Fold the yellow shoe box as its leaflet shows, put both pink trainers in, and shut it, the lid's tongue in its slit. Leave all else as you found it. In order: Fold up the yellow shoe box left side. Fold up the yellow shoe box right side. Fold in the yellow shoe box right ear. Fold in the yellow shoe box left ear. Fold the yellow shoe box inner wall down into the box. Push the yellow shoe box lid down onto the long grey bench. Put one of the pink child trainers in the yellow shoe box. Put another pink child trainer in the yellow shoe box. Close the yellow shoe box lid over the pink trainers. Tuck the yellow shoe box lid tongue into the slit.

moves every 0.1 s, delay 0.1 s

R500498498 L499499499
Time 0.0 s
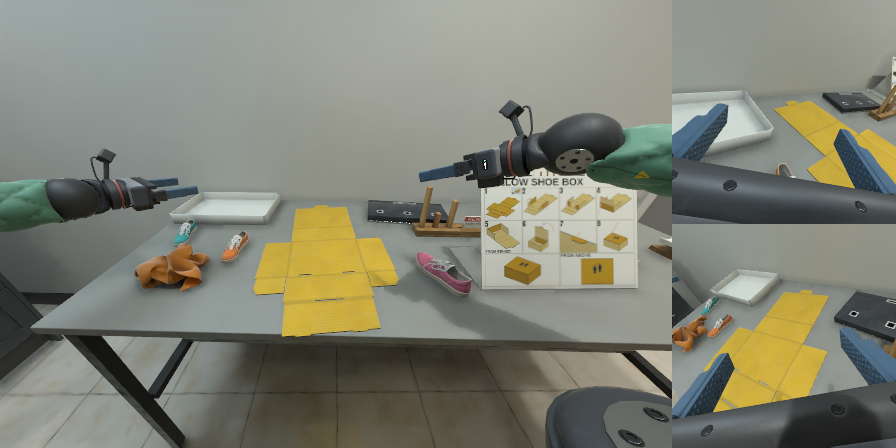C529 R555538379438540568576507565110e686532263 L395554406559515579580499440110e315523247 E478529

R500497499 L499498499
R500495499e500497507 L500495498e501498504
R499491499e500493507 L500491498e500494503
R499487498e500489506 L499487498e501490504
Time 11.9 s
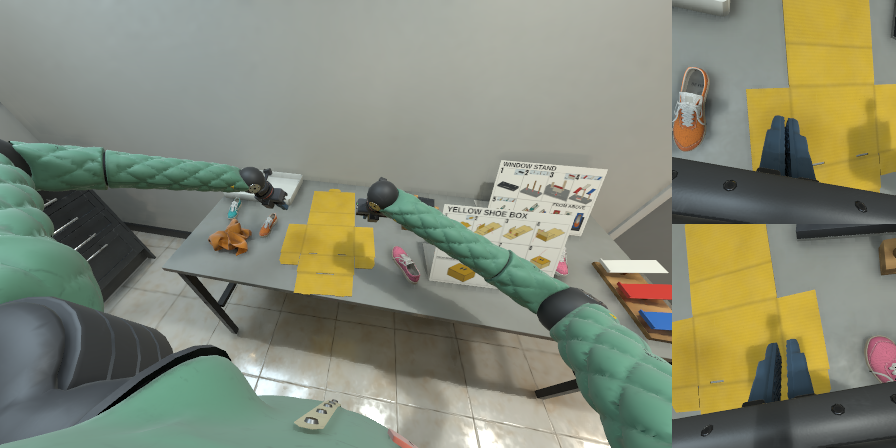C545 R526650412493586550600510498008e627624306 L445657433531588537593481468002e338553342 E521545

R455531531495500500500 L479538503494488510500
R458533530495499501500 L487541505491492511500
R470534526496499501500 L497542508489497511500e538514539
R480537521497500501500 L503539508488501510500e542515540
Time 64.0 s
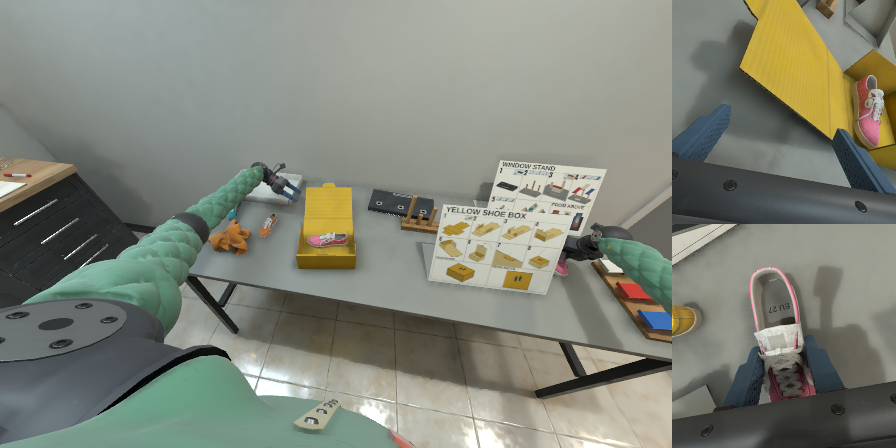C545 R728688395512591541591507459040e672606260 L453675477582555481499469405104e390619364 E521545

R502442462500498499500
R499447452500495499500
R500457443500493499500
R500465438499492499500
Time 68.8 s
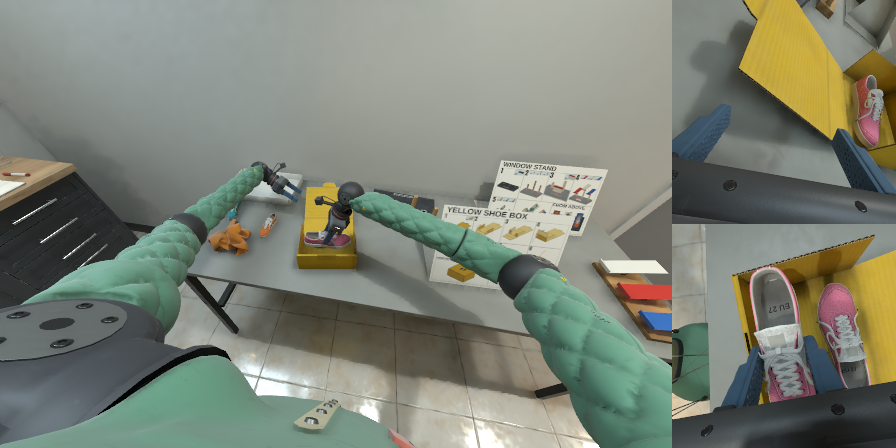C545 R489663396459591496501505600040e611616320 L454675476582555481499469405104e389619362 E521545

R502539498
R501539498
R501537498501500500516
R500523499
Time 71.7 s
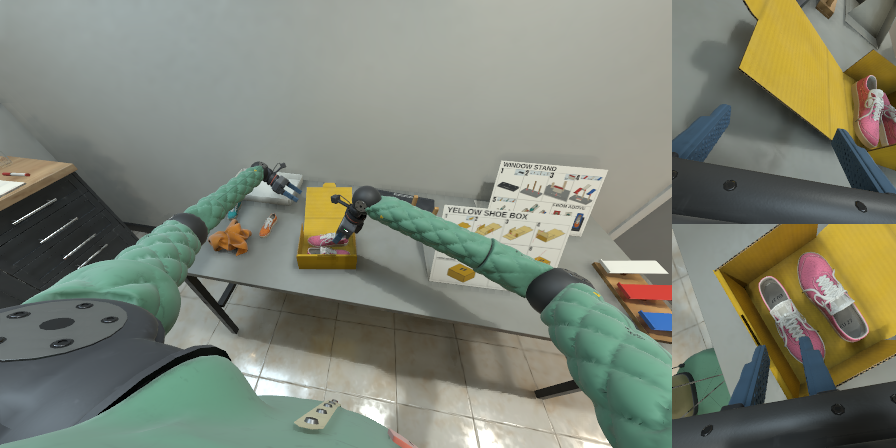C545 R501658392459591512539505592031e626617310 L455675476582555481499469405104e389619362 E521545

R531494489499528500500
R532494488499528501492
R533494488500528501500
R532494488500528500493
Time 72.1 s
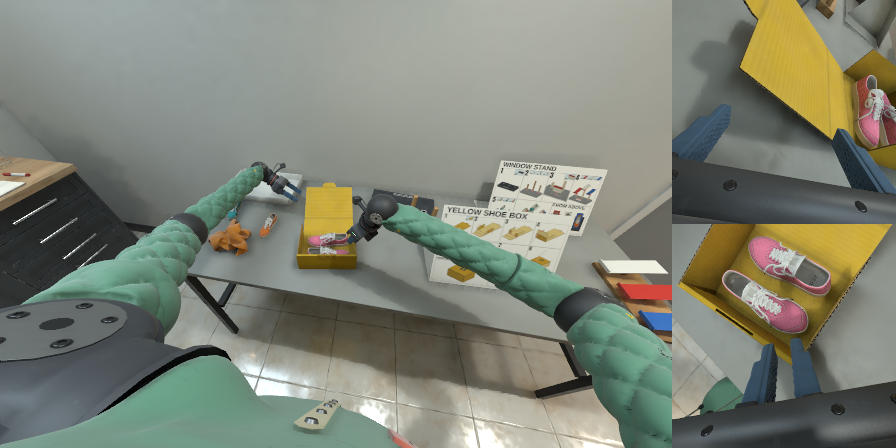C545 R515656388467590528574506567015e636621300 L454675476582555481499469405104e390619363 E521545

R533494488500529500500
R533493488500529500493
R533493487500529500500
R532494488500528500500
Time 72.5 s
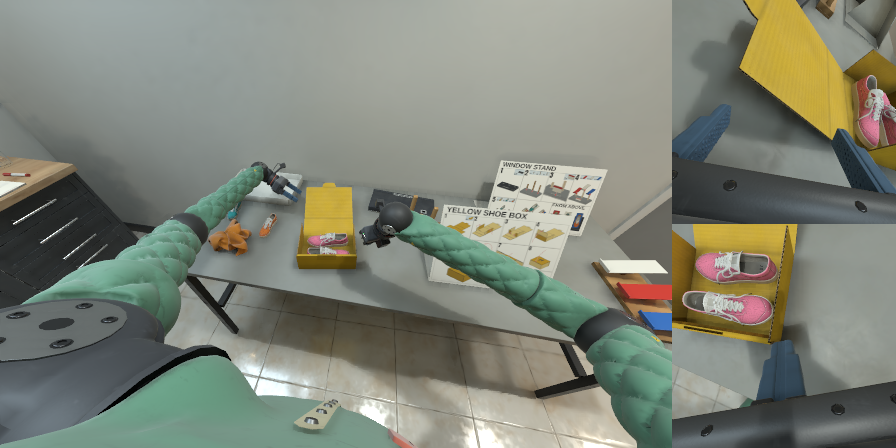C545 R529654383481590539595507530000e642624291 L454675476582555481499469405104e390619363 E521545

R522496491500519500500
hold
R502499499
hold
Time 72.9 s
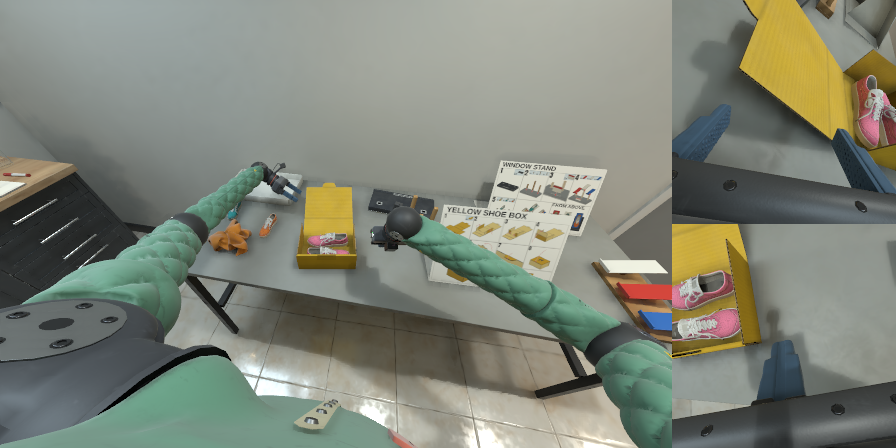C545 R538652380492590543600507502000e644627286 L454675477582555481499469405104e390619363 E521545

L502498498
L516502497
L534508497
L545512496501500500500
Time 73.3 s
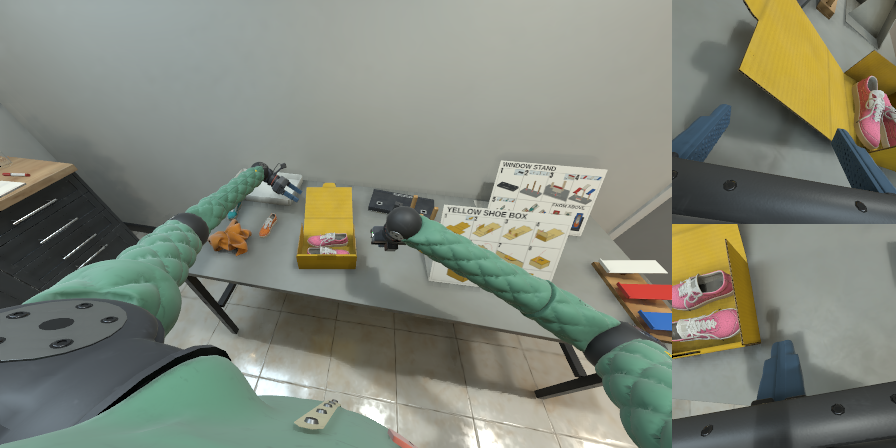C545 R538652380493590543600507503000e645627286 L457676476582555481499469405104e391620363 E521545

L545510496501499500493
L530490491502499500500
L511464484503500500480
L499450477505500500500
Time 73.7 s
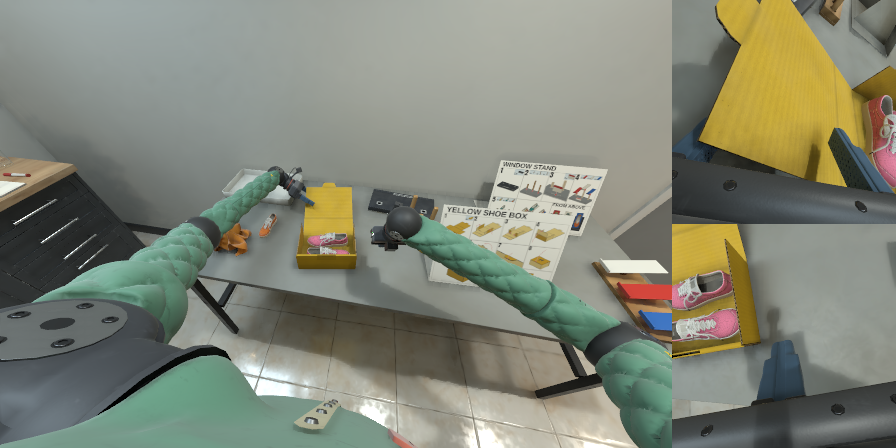C545 R538653380492590543600507503000e644627286 L474678474582555482499470405097e395624363 E521545

L498449472506500500484
L498453469506500499500
L500456465506500499481
L501462462507500500500
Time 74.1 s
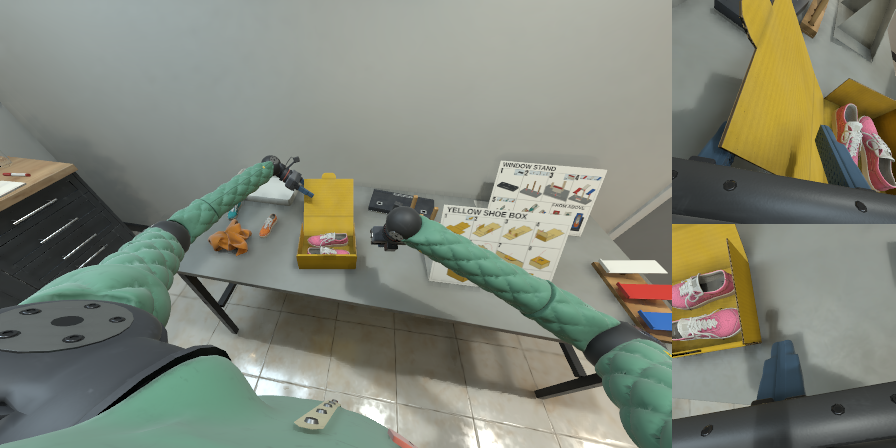C545 R538652380493590543600507503000e645627286 L474658464582556487500478402068e377620355 E521545

L500467459508500500480
L499473456509501499500
L499478455509501499479e472495476
L500484453509500499500
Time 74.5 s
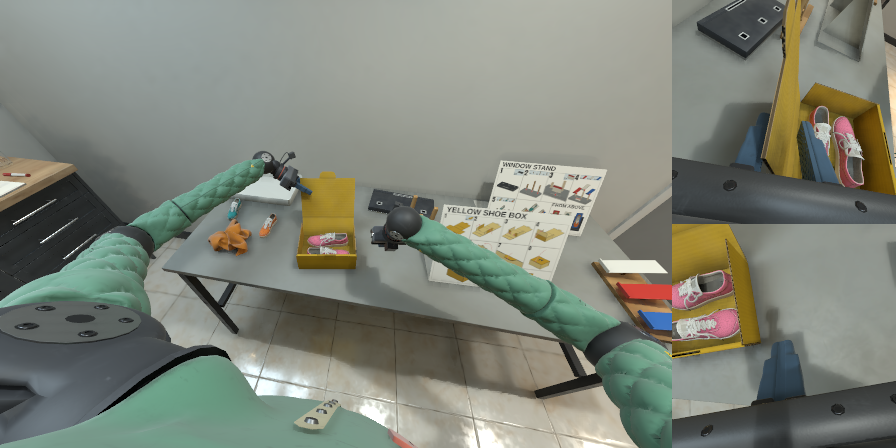C545 R538652380492590543600507503000e644627286 L474646449581558493500488401029e359614344 E521545

L500489453509500500491
L500493468506501500500
hold
hold
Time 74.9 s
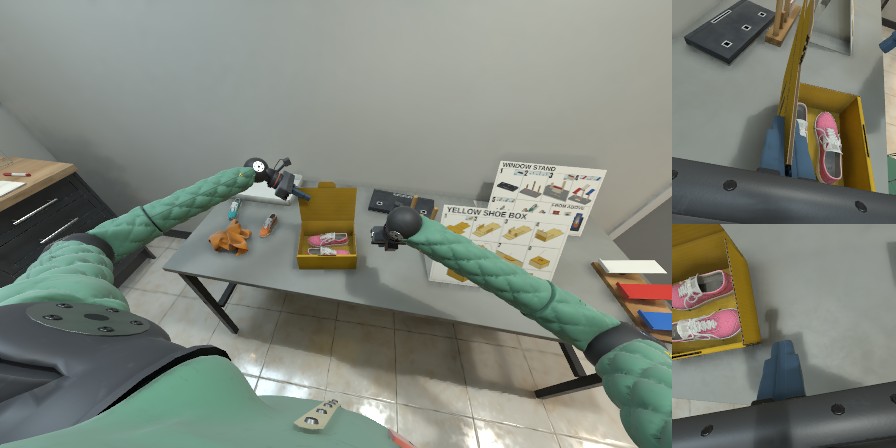C545 R539652381493590543600507503000e645627287 L474640430582558501500502400002e346609334 E521545

L501499500500500500500
L500499491506500500500
L500499479514500500500
R500497497 L499501470521500500500
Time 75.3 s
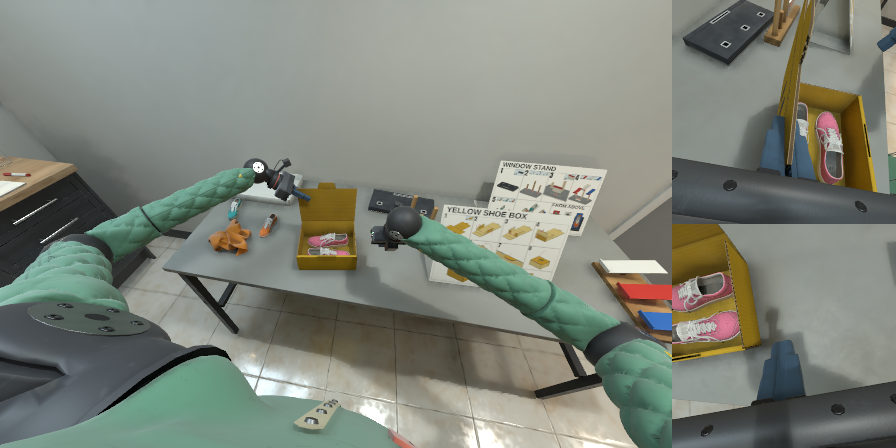C545 R538653380493590542600507503000e644627286 L474641428582558502499505400002e344608332 E521545

L499504467525501500500
L500508468527501500500
L501511472527500500500
L501515474527501500500
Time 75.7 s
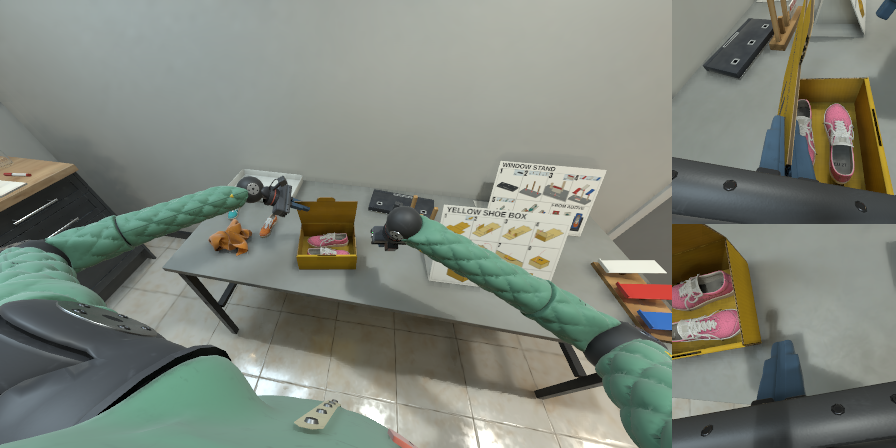C545 R539652381493590543600507503000e645627287 L474643416582553523500539408002e334601321 E521545

R499499500 L500517475527501500500
R481500497500501499500 L500519477526501500500
R457501494501501498500 L501522478526500500500e500527476
R444502492501501497500 L501523481526500500500e506543470
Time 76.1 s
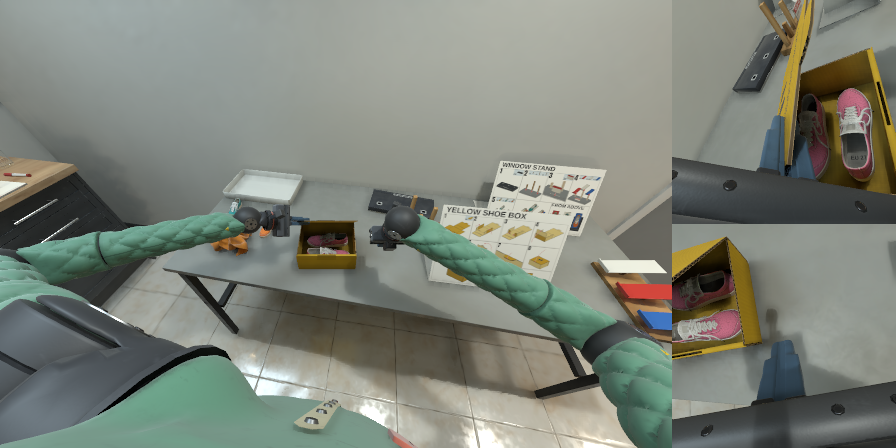C545 R535653381493590543600506502000e642628289 L473651406582539541499573432002e327599312 E521545

R441502492501502497500 L501526483527500500500
R443501492501502497500 L501527486526500500500
R444502492501501497500e457494536 L502527487525500500500
R447510496501501498500e461489535 L503518491516500500500
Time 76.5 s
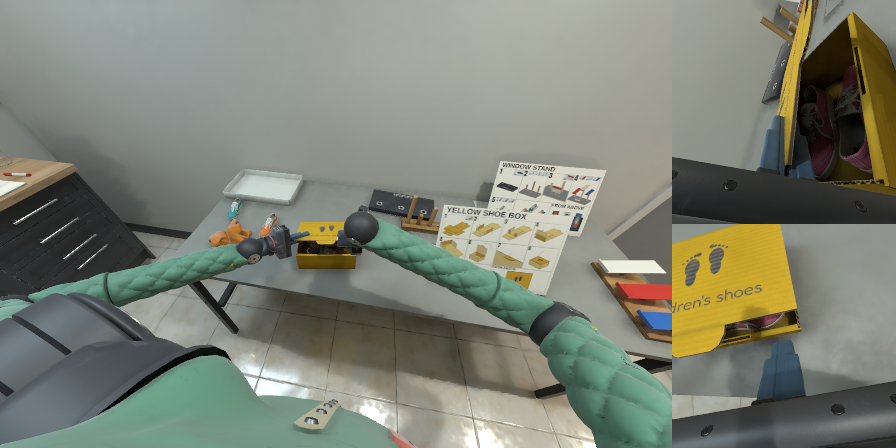C545 R511654378498590544600502500000e623633302 L474662399582518554500595468002e331618296 E521545

R449517501e462484535
R466522501e475488523
R488521501 L501499499
R500520501502500501500
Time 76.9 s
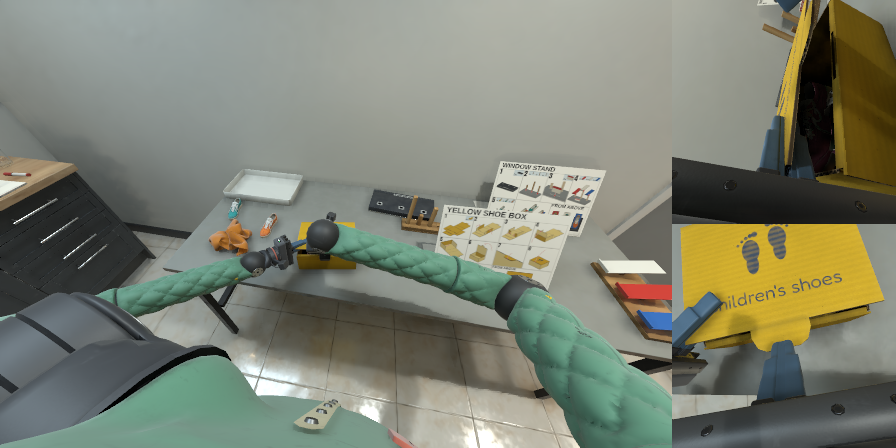C545 R490661378501589545600500499000e610627316 L474667397582510556500598482002e334624292 E521545

R502516502504500501500
R501514504504500500500
R500513506503500500500
R500509505
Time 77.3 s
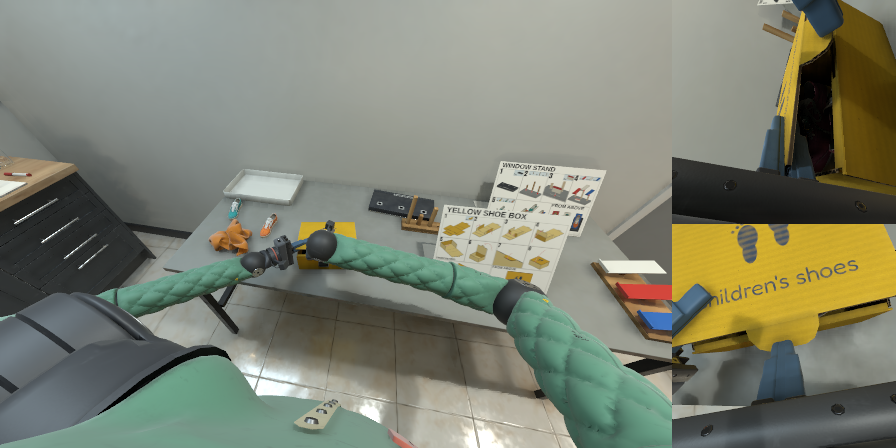C545 R490669380500588548600500499000e609630314 L474667397582510556500598483002e334625292 E521545

hold
hold
hold
R499499500501499500500 L501500497500500501500
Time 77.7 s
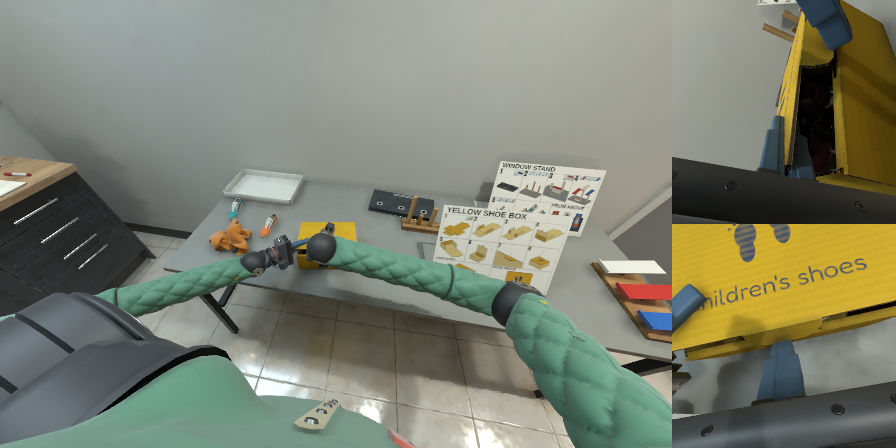C545 R490672381500587549600500499000e609631313 L474667398582510556500598482002e334624293 E521545

R498501501 L501501496501500501500
R499502501 L500502497501500500500
L500502497501501500500
R500500501
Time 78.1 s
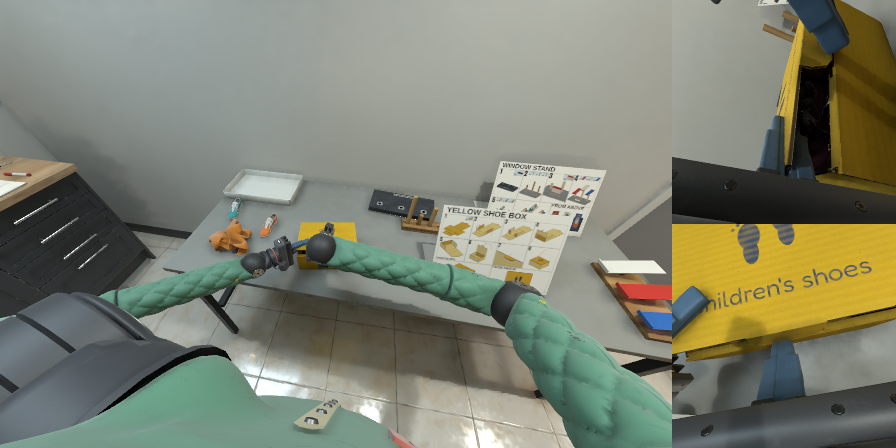C545 R489673382500587550600500500000e608631313 L474668397582509556500599485002e334625292 E521545

R500499503
R501499504 L501501498500501500500
R501499504
L501500498500500501500
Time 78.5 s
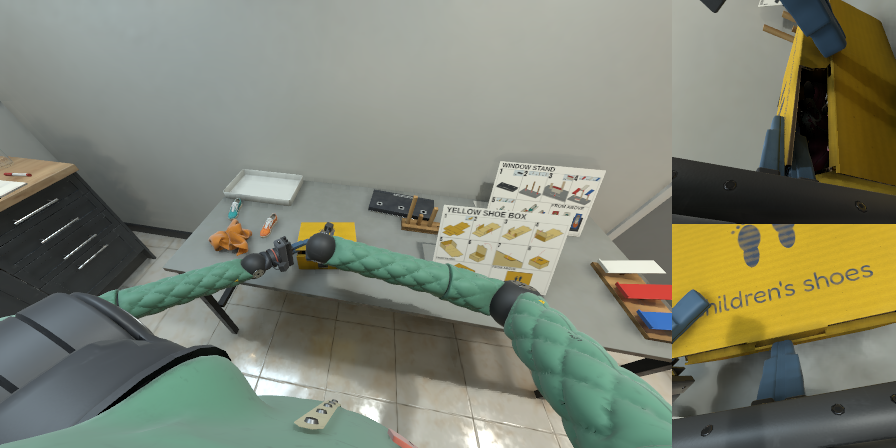C544 R489673383500587550600500500000e608631314 L474668397582508556500599486002e334625292 E521545

L501500497
R501498499 L501501496501501500500
R501498497 L501502496
R500498497
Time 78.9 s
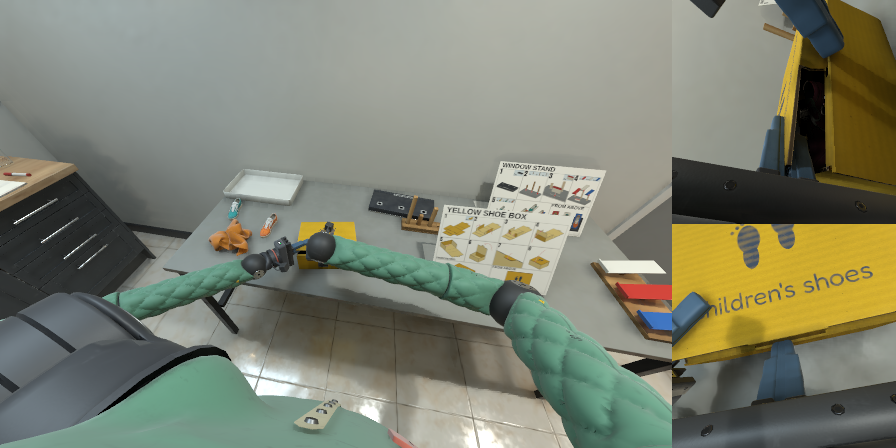C545 R489673383500587550600500500000e608631314 L474668397582507557500599487002e335627291 E521545

R500498498
hold
hold
R501482501497500500500
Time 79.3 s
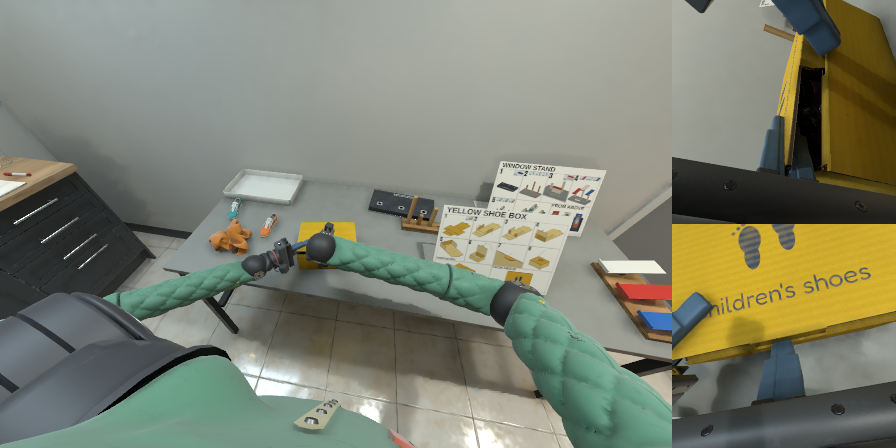C545 R489673382500587550600500500000e608631313 L474669397582507557500599488002e335627291 E521545

R501469505494500499500
R500479515494500499500
R500497523496500500500 L500500498500501501510
R500502516 L500499499500501501507
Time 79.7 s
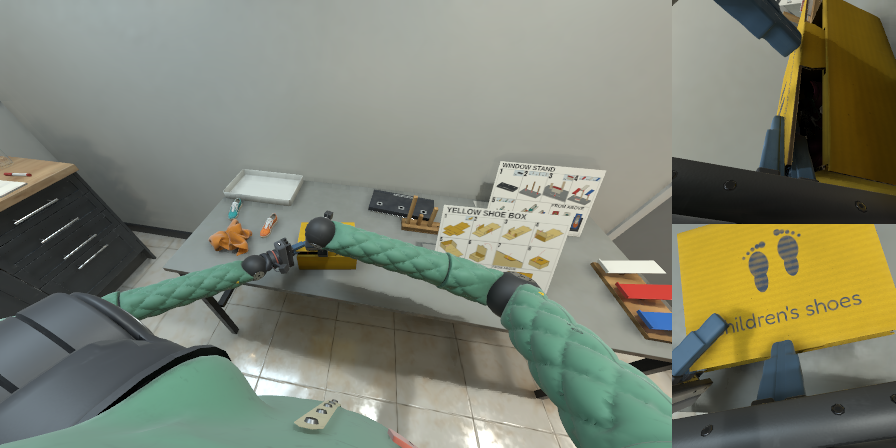C545 R489665386501590544600499500000e606627317 L474669397582507557500599488002e335626292 E521545

R501500505 L501498498
hold
R501499498500500500500 L499498497499500500500
L489497491
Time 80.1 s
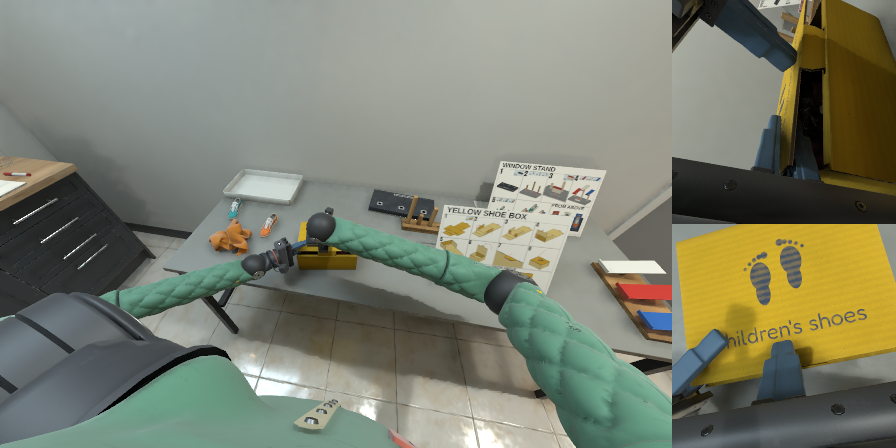C545 R489666390500590543600500500000e605626318 L474669397582507556499599488008e334625292 E521545

L479496483
L474496480
L474495479
R500503498 L472493479
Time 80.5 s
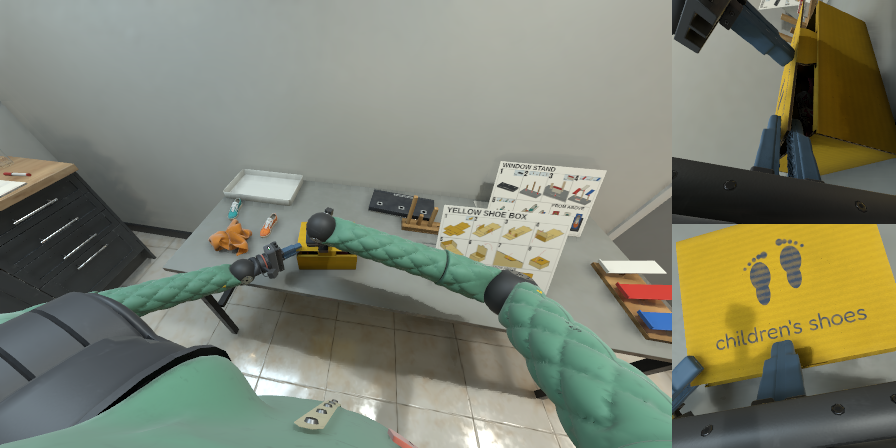C545 R489666390500590543600500500000e605626318 L465668390582508556499599487008e328617288 E521545

R500508499 L472490479
R501510499 L476486482
R501509499 L481485486e488462508
R501507500 L484484487e489456516
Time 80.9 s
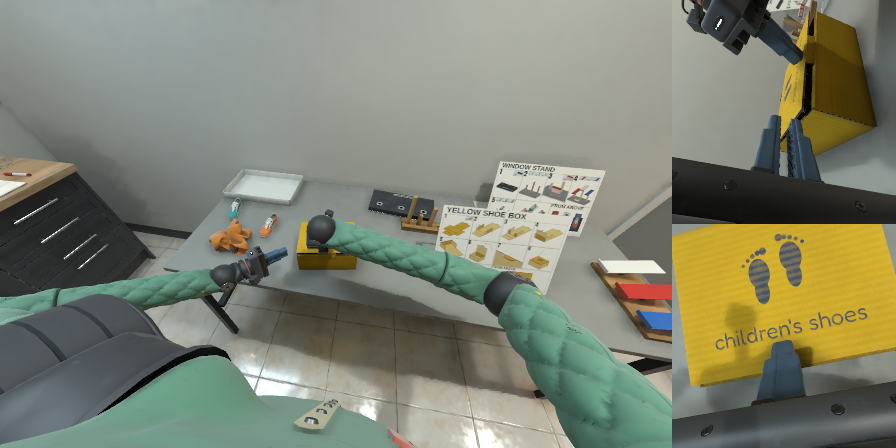C544 R489669390500590543600500500000e605627318 L453664383582508556499599487008e320601285 E521545

R501507500 L484484488e491451522
R501504500 L489488491e496465519
Le499487509
hold
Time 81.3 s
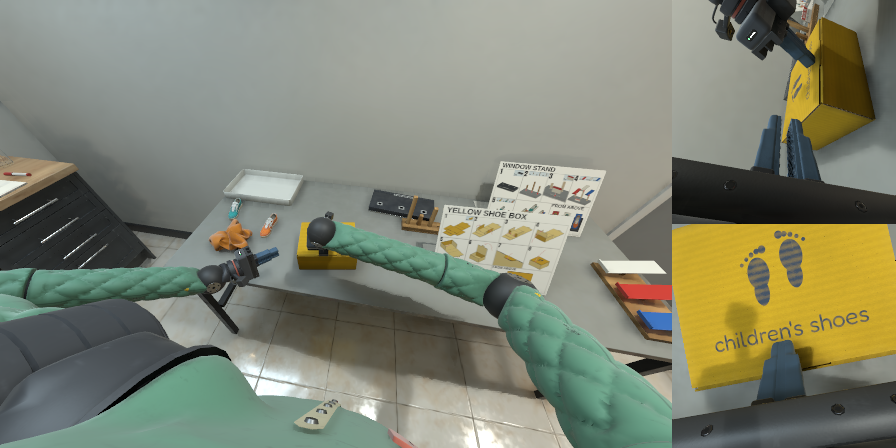C545 R489671390500591542600500500000e605628317 L448659379582508556499599487008e316582291 E521545

hold
R504481498500500500510 L497492496501500500520
R510462497500500500527 L495485495500500500540
R521458493e517480505 L495482494500500500540
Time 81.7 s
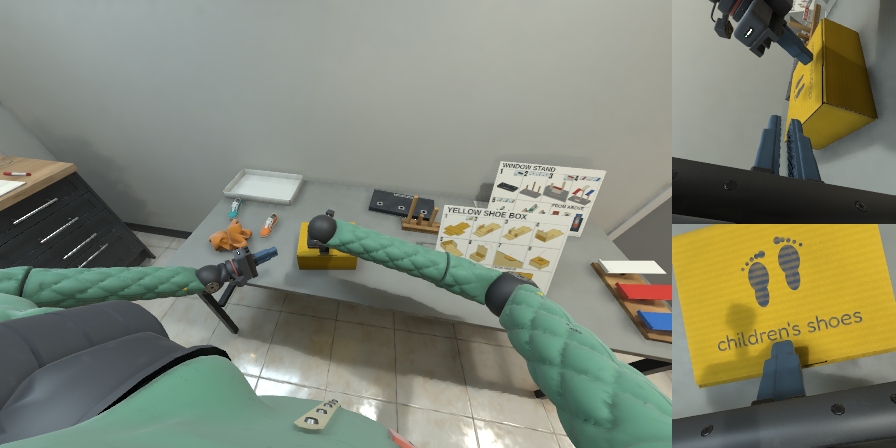C545 R491666390500591543600500500001e606627317 L447657378582507556500599488010e316581291 E521545

R531467489500500500536 L496481493500500500540e496493489
R536470488 L495481493500500500527e496501480
R536473488500500500522 L494483494e498505480
R536474488 L496489496
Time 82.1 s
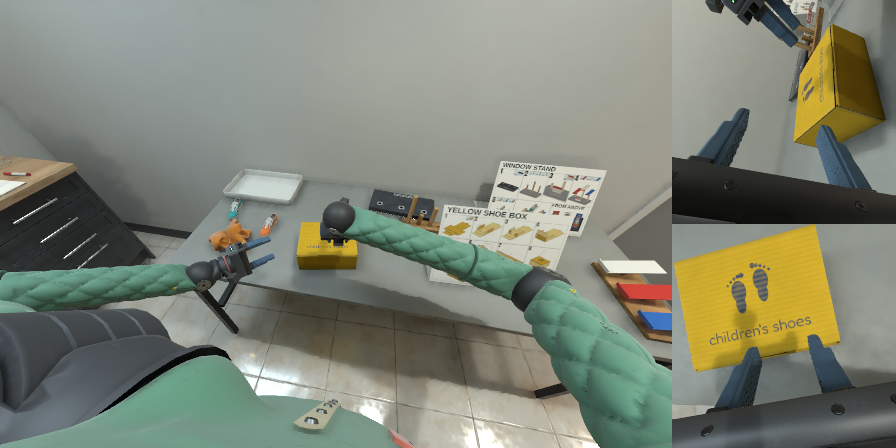C545 R501653386500590543600500500048e618620316 L445651376582508556499599487070e314577283 E521545

R532476490
R521485494 L500498500
hold
hold
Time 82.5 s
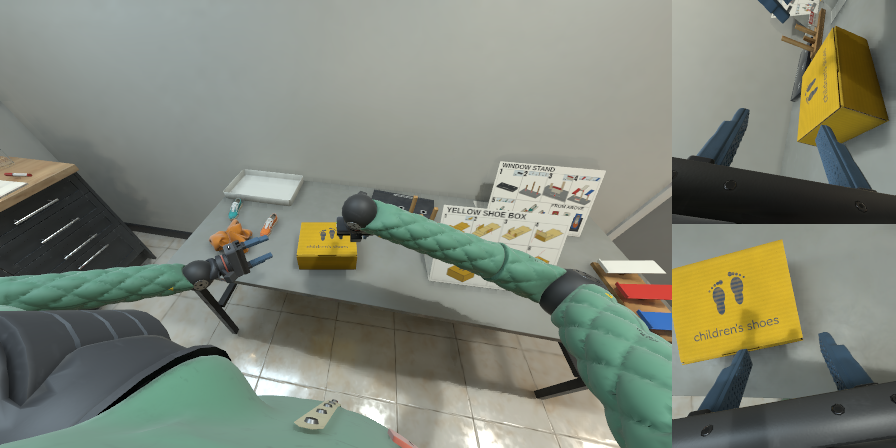C544 R514644383500590543600500500070e629616312 L443648376582508556499599487070e313578280 E521545

hold
hold
R501498498 L501498498
R502498498
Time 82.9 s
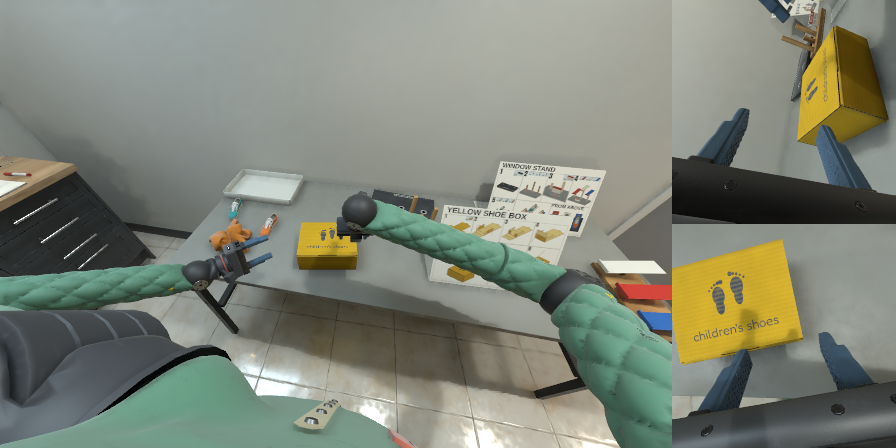C545 R514644383500590543600500500070e629615312 L443648376582508556500599487070e313578280 E521545

hold
hold
hold
hold
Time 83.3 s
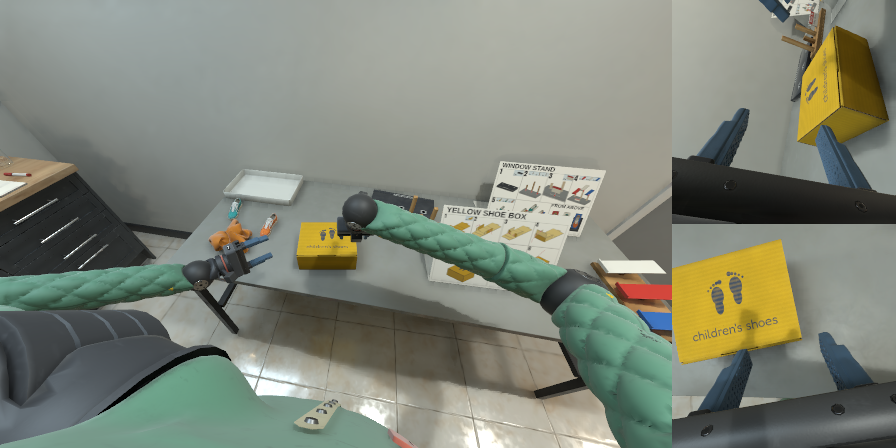C545 R514644383500590543600500500070e629615312 L443648376582508556500599487070e313578280 E521545

hold
hold
hold
hold
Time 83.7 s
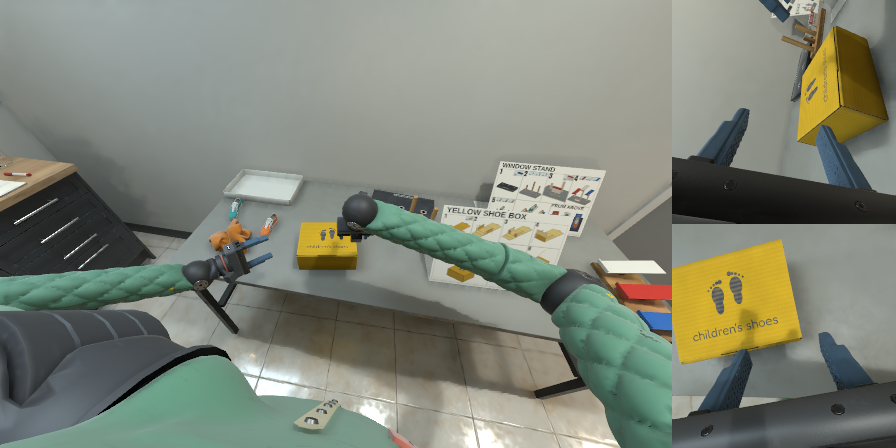C545 R514644383500590543600500500070e629615312 L443649376582508556500599487070e313578280 E521545

hold
hold
hold
hold
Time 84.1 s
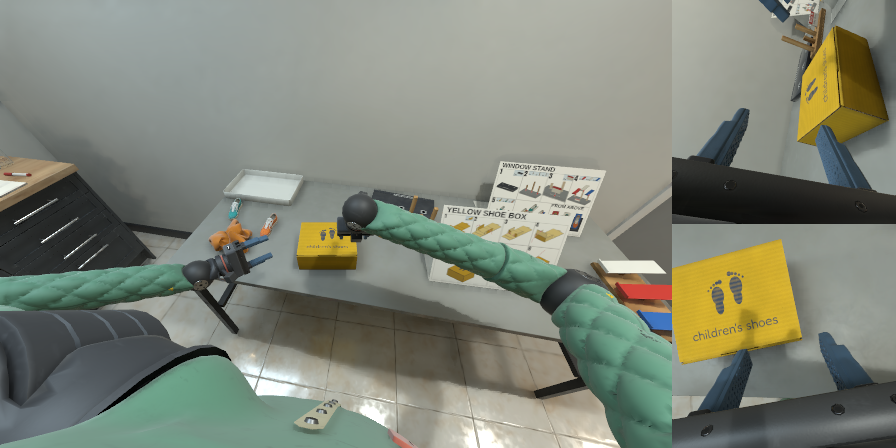C545 R514644383500590543600500500070e629615312 L443648376582508556500599487070e313578280 E521545

done
